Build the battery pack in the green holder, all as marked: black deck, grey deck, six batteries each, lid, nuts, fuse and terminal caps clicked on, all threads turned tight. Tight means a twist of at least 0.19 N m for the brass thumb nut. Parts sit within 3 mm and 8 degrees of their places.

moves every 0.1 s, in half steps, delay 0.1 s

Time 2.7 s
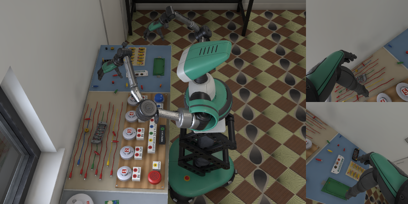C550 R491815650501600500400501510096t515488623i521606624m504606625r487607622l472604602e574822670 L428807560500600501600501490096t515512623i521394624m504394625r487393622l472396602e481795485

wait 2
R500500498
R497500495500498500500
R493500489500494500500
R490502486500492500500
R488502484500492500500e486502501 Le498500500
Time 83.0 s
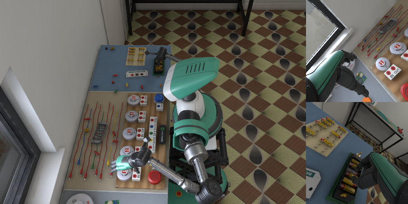C550 R496878662496600501505499600006t515532624i516560625m507545564r490541557l478541552e575863615 L456829423499600500595501470096t515512623i521394624m504394625r487393622l472396602e549817386

Rt500499501m499499507r500499506l501499506
Rm499500504
Rm499501504r500498503
Rm500500502r500500502l500500502
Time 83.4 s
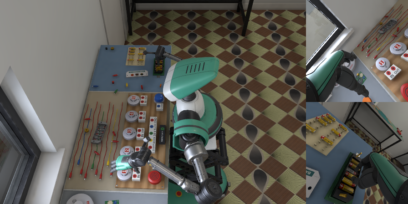C550 R497878662499600500505500600008t515531624i515563625m506544570r490540564l479540558e573861619 L456829423499600500595501469096t515512623i521394624m504394625r487393622l472396602e549817386

R500494500t501499500i500501500m500500502r500500502
R500480500m500500502
R493462506t500499500m500500502
R480446513
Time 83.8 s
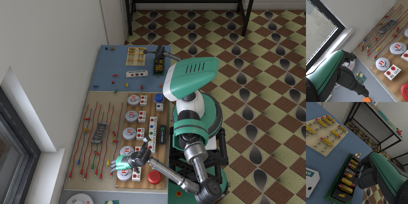C550 R496875662499600500505500600009t515530624i515564625m506544573r490540566l479540559e573861619 L456829423499600500595501469096t515512623i521394624m504394625r487393622l472396602e549817386

R454452532500500502500
R421474558501500504500m500500501e436456557
R399492574501500504500e428444559
R391498578501500506500e422436554
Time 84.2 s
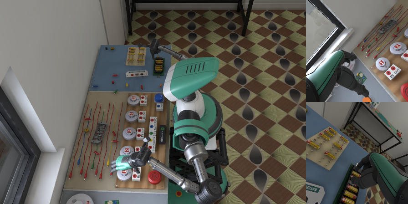C550 R484868670498600500505500600009t515530625i515564625m506544574r490540566l479540560e563855628 L456829423499600500595501469096t515512623i521394624m504394625r487393622l472396602e549817386

R391500578501500506500e423428547
R391504576501500506500e424414541
R401512569502500508500e430400533
R420524559
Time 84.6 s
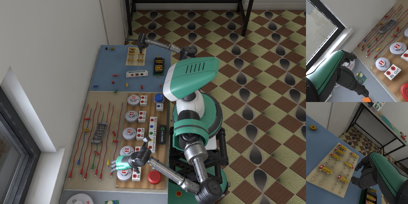C550 R461868686496600500505500600009t515530625i515564625m506544574r490540566l479540560e546839638 L456829423499600500595501470096t515512623i521394624m504394625r487393622l472396602e549816386

R436536550501500506500
R443536547503500505500e422368494
R445538544503500505500e405414480
R449540529e419466479
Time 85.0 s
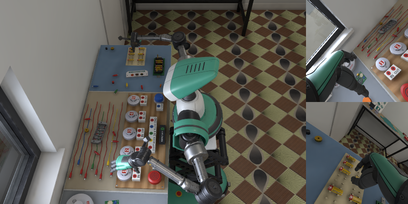C550 R449875697494600501505499600009t515530625i515564625m506544574r490540566l479540560e531811640 L456828423499600500595501469096t515512623i521394624m504394625r487393622l472396602e549816386

R471522515e454488487
hold
R502502500500500502500
hold
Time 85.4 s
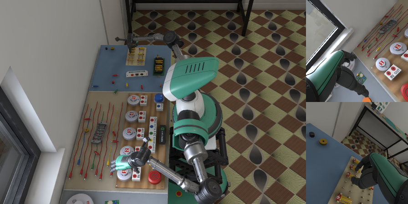C550 R443879700492600501505499600009t515530625i515564625m506544574r490540566l479540560e520806637 L456829423499600500595501469096t515512623i521394624m504394625r487393622l472396602e549816386

R502510500
R504524501
R506534501498500499500
R504534501
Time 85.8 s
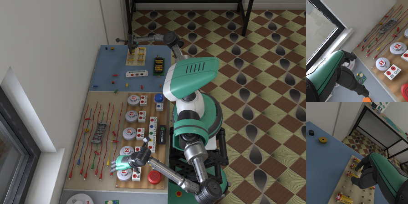C550 R444883700492600501505499600009t515530625i515564625m506544574r490540566l479540560e520807637 L456829423499600500595501469096t515512623i521394624m504394625r487393622l472396602e549816386

R502526500
hold
hold
hold
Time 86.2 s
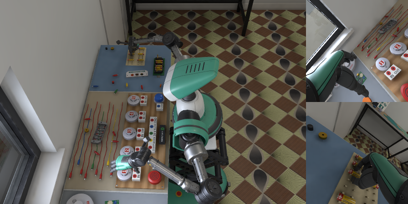C550 R444887700492600500505500600009t515530624i515564625m506544574r490540566l479540560e518808637 L456829423499600500595501469096t515512623i521394624m504394625r487393622l472396602e549816386

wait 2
R500500500t500505500i500496500
hold
Rt500506500i500496500
Rt500505500i500496500
Rt500501499i500499500
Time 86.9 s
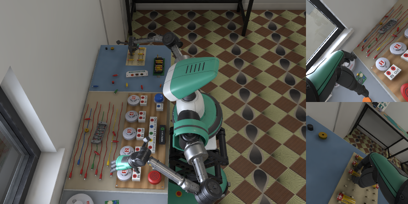C550 R444887699492600500505500600004t515534625i515561625m506544574r490540566l479540560e518808637 L456829423499600500595501469096t515512623i521394624m504394625r487393622l472396602e549816386

Rt501506498i501495499m500500499
Rt501511496i502490496m500500497r500500497l500500498
Rt501515495i502486495l501500497
Rm500500497r500500497
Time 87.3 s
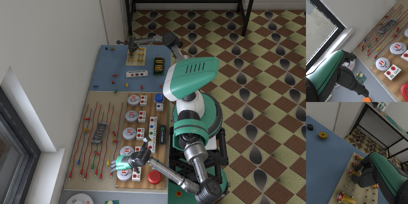C550 R444887700492600500505500600002t515535624i516559625m506544573r490540564l479540559e518808637 L456829423499600500595501469096t515512623i521394624m504394625r487393622l472396602e549816386

Rt501515495m500500497r500500497l501501498e490486494
R500500500m500500497r500500497l500500498e481476490
Rm500500497l500500498e483474488
R498500500m500500497r500500497l500500498e480476486
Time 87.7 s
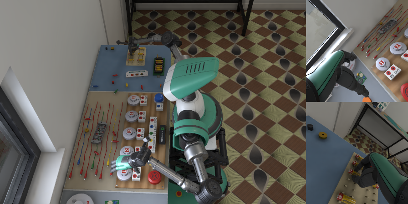C550 R445887699492600500505500600001t515535624i516559625m506544569r490540561l479540555e516806636 L456829423499600500595501470096t515512623i521394624m504394625r487393622l472396602e549816386

R498490500e491480490
R500476500m500500497r500501497l500501498e505484497
R507460496500490502500e537482508
R517452492502474501500m500500497l500501498e561476512
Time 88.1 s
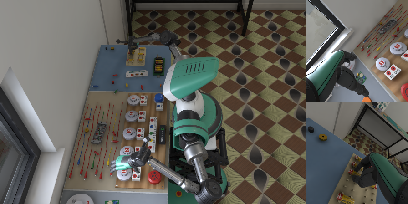C550 R444884699492600500505500600001t515535624i516559625m507544566r491540558l479541553e515802635 L456829423499600500595501469096t515512623i521394624m504394625r487393622l472396602e549816386

R523454486500458502500e572468509
R528464481500448502500t502514496m500501498r499501499l500501498e570458502
R532470480500444502500e571458495
R538470478501438504500e577468496
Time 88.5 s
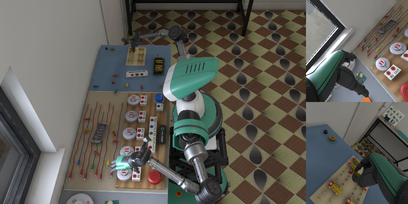C550 R449876696491600498473500596001t515536624i516559625m507545563r490541557l478542551e528795636 L456828423499600500595501469096t515512623i521394624m504394625r487393622l472396602e549817386

R544470477499430504500r500502499e588488497
R546472477499428502500
R546480479499430502500
R544486477499428502500
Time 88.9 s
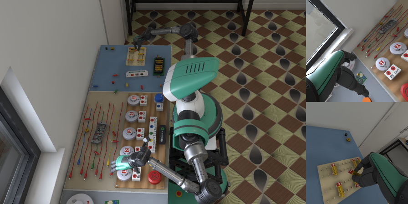C550 R458870691491599492431499572002t515536624i516559625m507545563r490543556l478542551e545792636 L456829423499600500595501469096t515512623i521394624m504394625r487393622l472396602e549817386

R543492475497426503500
R542498471496424501500
R540498472496422501500
R542498471494422501500
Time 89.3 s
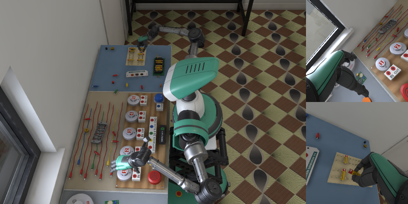C550 R467868685494599486404498528002t515536624i516559625m507545563r490543556l478542550e558803637 L456829423499600500595501469096t515512623i521394624m504394625r487393622l472396602e549817386

R543498473494422501500
R543500473494422499500
R544500471496422499500
R544500471495422497500
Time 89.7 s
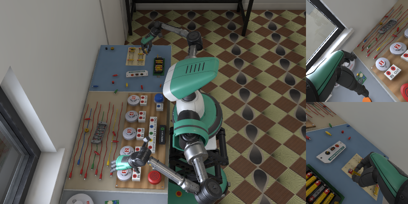C550 R476868679502598482404496472002t515536624i516559625m507545563r490543556l478542550e556810639 L456829423499600500595501469096t515512623i521394624m504394625r487393622l472396602e549817386

R544498471493424498500
R544498471493424498500
R542498471495426495500
R541500474497432495500
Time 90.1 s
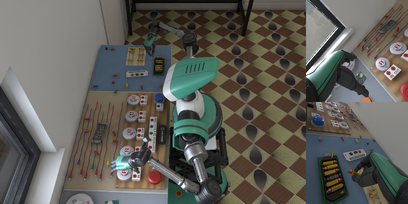C550 R485868673511598483432495427002t515536624i516559625m507545563r490543556l478542550e548814641 L456829423499600500595501469096t515512623i521394624m504394625r487393622l472396602e549817386

R538500477497438495500
R534498479497444495500
R530500480497450495500
R527510483499456494500
